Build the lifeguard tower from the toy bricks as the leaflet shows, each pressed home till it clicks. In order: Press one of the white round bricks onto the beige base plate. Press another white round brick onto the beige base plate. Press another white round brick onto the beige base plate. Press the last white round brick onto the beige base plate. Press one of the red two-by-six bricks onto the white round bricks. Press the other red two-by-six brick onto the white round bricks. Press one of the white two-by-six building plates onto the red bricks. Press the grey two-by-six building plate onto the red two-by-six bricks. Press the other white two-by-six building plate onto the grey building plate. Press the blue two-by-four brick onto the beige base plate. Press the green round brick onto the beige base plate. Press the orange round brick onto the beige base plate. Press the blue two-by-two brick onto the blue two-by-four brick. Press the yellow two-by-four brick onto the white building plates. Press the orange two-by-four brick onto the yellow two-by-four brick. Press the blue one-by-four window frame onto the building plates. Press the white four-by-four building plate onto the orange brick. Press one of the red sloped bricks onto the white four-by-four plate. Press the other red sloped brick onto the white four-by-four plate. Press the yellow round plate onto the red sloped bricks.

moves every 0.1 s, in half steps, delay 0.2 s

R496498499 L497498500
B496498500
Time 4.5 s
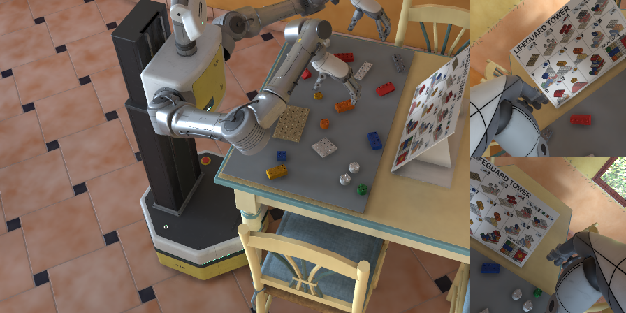C551 R555822566500600500591500458104t509490633i525612635m507613635r489613631e486792505 L594845657500600500409500542104t509510633i525388635m507387635r489387631e549858725

B486494500
B472489500
B459484500
B449480500
B444478500
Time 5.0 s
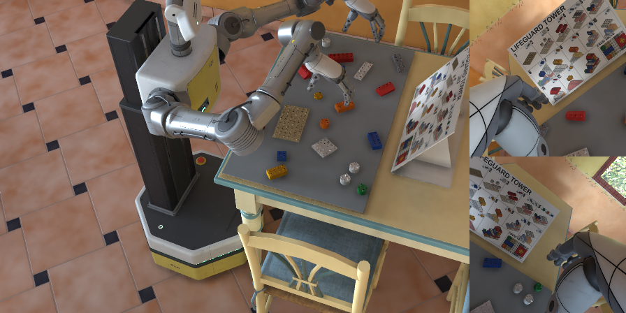C551 R548823566499600500591501458104t509490633i525612635m507613635r489613631e480792505 L586846657499600500409499542104t509510633i525388635m507387635r489387631e543858725

B443477500
R504502499 B446479500
B453481500
B463486500
L501500499 B477491500
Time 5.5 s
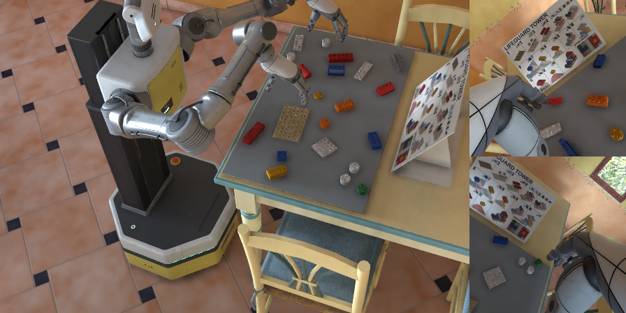C551 R516822568500600500591500458104t509490633i525612635m507613635r489613631e451792507 L555845659500600500409500542104t509510633i525388635m507387635r489387631e514858727

hold
hold
hold
hold
hold
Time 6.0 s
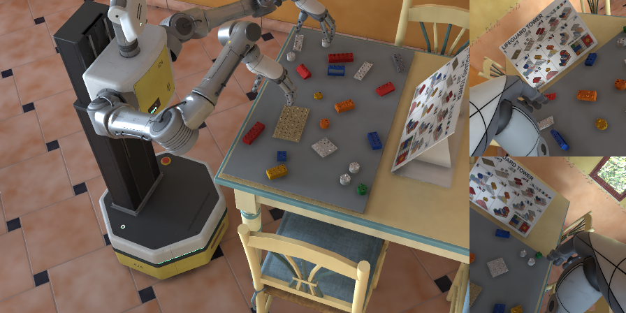C551 R509823568499600500591501458104t509490633i525612635m507613635r489613631e440792508 L548846659499600500409499542104t509510633i525388635m507387635r489387631e502858727

hold
hold
hold
hold
hold
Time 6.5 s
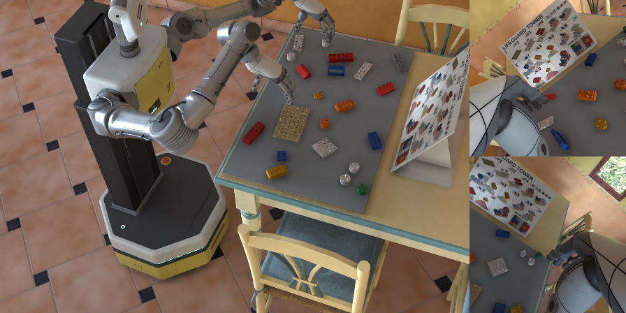C551 R508822568500600500591500458104t509490633i525612635m507613635r489613631e440792507 L547845659500600500409500542104t509510633i525388635m507387635r489387631e502858728

hold
Le491482517
Le479454538
Le466434556
Le462428555
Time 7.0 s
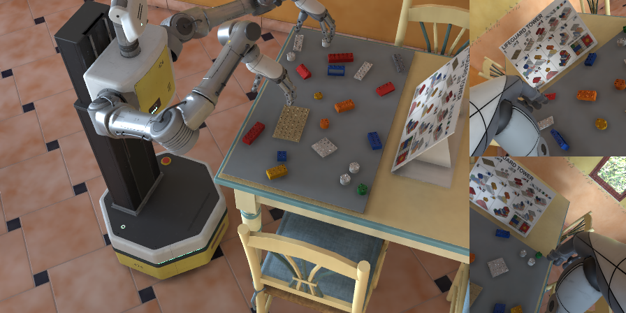C551 R508822568500600500591500458104t509490633i525612635m507613635r489613631e440792508 L547845659500600500409500542104t509510633i525388635m507387635r489387631e502857729

Re503504500 Le462424547
Le462420538
Le467438530
hold
Le493486504
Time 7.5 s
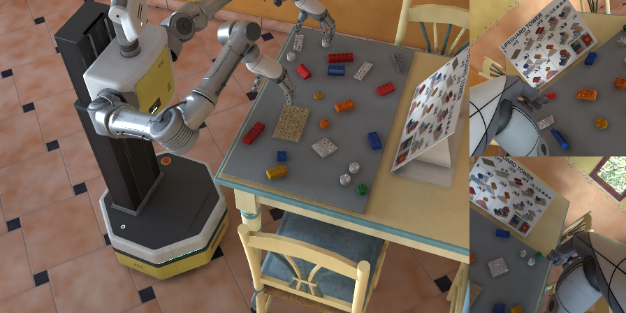C551 R508822568500600500591500458104t509490633i525612635m507613635r489613631e440792507 L547845660499600501409499542104t509510633i525388635m507387635r489387631e493837741

hold
hold
hold
hold
Li498500500m499514500r500505501
Li495500500m498542489r499529498
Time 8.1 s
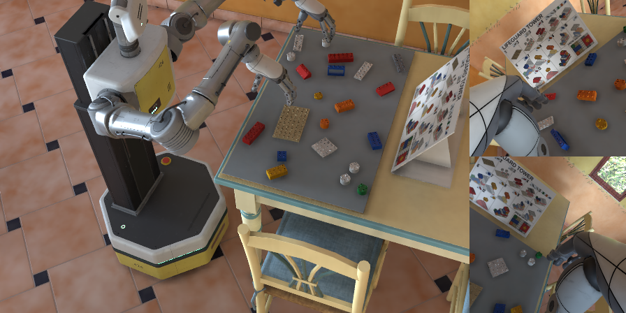C551 R508822568500600500591500458104t509490633i525612635m507613635r489613631e440792508 L547845659500600500409500542104t509510633i525388635m507387635r489387631e490832744

Li493500500m499560463r499563474
Li494500500m501549448r501562447
Li496500500m502524458r505536447
Lm501505479r503509468
Lr499501488
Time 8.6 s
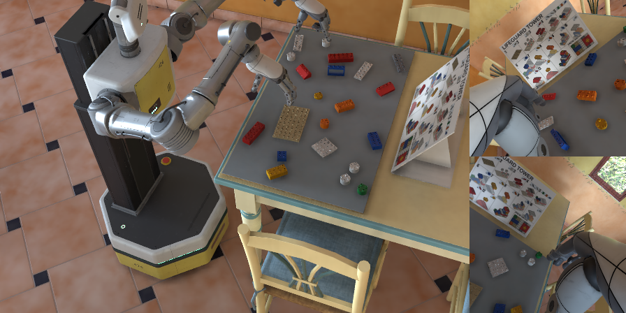C551 R508822568500600500591500458104t509490633i525612635m507613635r489613631e440792508 L547845659500600500409500542074t509510633i518388635m506451592r490454594e490832744

Lm500500498r500500494
L500506508500504500500t501495501i500503501
L508522531500516500500t501492501i500506501
L518540555500526500500t502490500i500509500
L524554572499534499500t502490500i500510500e446518542
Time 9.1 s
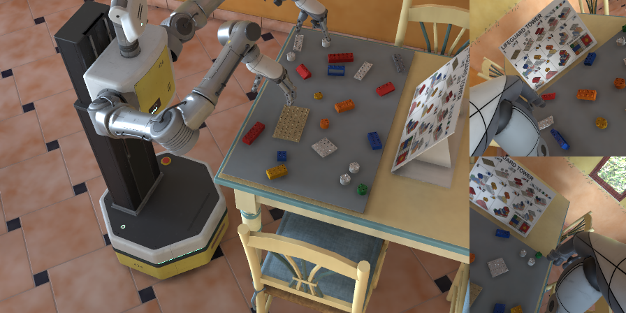C551 R508822568500600500591500458104t509490633i525612635m507613635r489613631e440792507 L547846661499600500410499544069t509507634i516391635m507453580r490456571e489832744

L527560578499538499500t502490500i500509500e457536534
L528562579500538500500t502490500i500510500
L529562581501538499500t502489500i500511500
L527564581501538499500t502489500i500510499
L527562581501540499500t502490500i500509500
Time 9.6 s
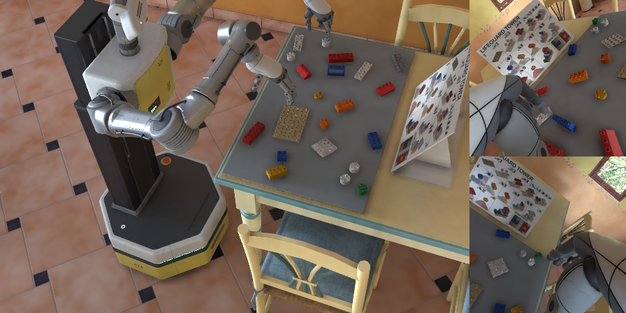C551 R508822568500600500591500458104t509490633i525612635m507613635r489613631e440791507 L555861680500600499429500570045t512491634i517407636m507453580r490456571e477838754

L527562581503540500500t500497500i500503500
L528560576503538500500t500503500
L524552567503534500500t500501500i500502500
L518542555501528499500t500498500
L513530544501522499500
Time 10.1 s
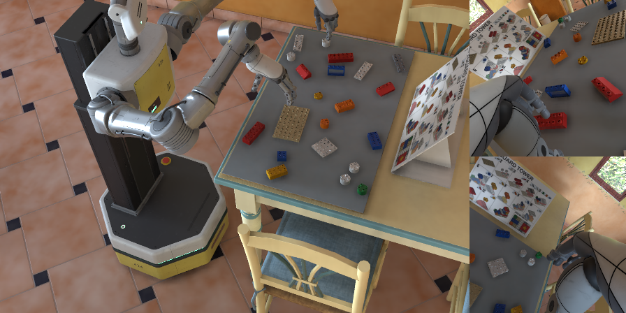C551 R508822568500600500591500458104t509490633i525612635m507613635r489613631e440791507 L562878700500600499457501590033t513484634i517416636m507453580r490456571e475850754

L507520530503514500500i500503500
L501508513503508500500t501490499i501511498m500500498r500500498
Lt500499500i499500500m500499500r499500500
Lt500499500m500500501
Lt499503501i499494501m500500501
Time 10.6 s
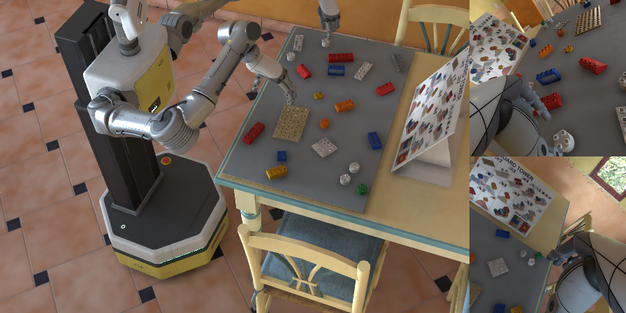C551 R508822568500600500591500458104t509490633i525612635m507613635r489613631e440791507 L565884709500600499471501596023t514477634i517424635m507453579r490456570e479854752

Lt500501500r500500501
hold
L497496500
L496494499
hold
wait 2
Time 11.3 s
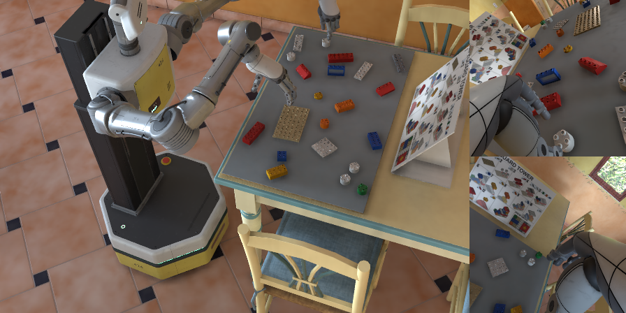C551 R508822568500600500591500458104t509490633i525612635m507613635r489613631e440791507 L565884709500600500471500596027t514479634i516419636m507453580r489456571e479854752

L499526501500498500500
L501554501
L500556500
L499534499
L496518499
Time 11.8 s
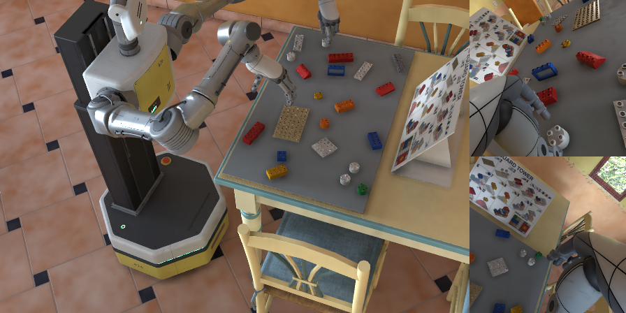C551 R508822568500600500591500458104t509490633i525612635m507613635r489613631e440791507 L566891709500600500470500595027t514479634i516419636m507453580r489456571e478857752

L496510499
hold
hold
Lt500498500i500502500
Lt501495500i500506500
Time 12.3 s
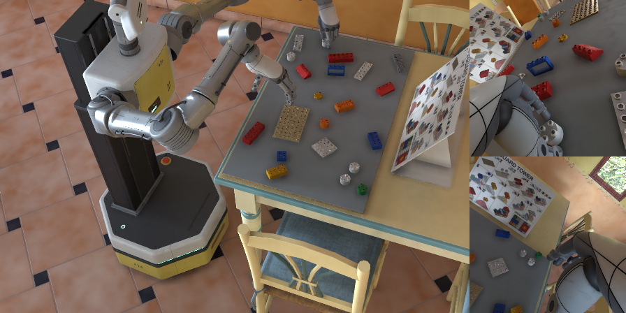C551 R508822568500600500591500458104t509490633i525612635m507613635r489613631e440791507 L566896709500600500470500595027t514479634i516419636m507453580r489456571e477860751

hold
Li500506500
Lt501497501i500506500
Li500506500
Lt501496500i500506500
Lt500499499i500502499
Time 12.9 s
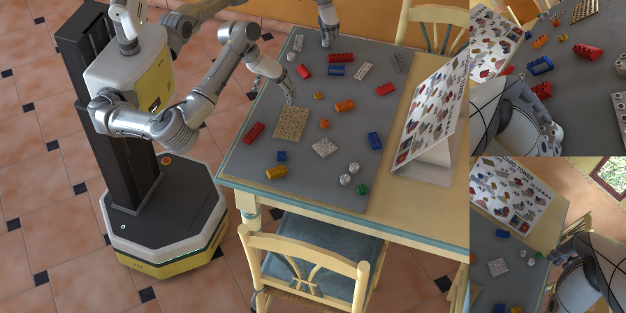C551 R508822568500600500591500458104t509490633i525612635m507613635r489613631e440791507 L566895709500600500470500595017t515474634i516427636m507453580r489456571e477860751

Lt501491498i501509498m500500499r500500499
Lt501484496i502516495m500500497r500500497
L497496500t502478494i503520493
L497490500t502479494m500500496r500500497
L497480500t502479494i503519494m500500497r500500497
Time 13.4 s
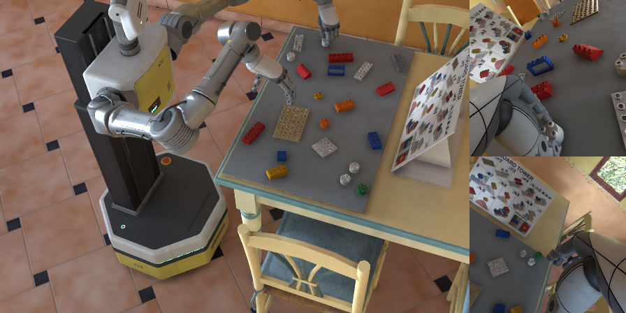C551 R508822568500600500591500458104t509490633i525612635m507613635r489613631e440791507 L566895709500600500470500595015t515472634i516430635m507453578r489456570e477860751

L499468499t502479494m500500497r500500497
L497458497t502479494m500500497r500500497
L496448499t502479494m500500497r500499497
L497446500t502479494m500500497r500499497
L497462500t502480494m500500497r500499497
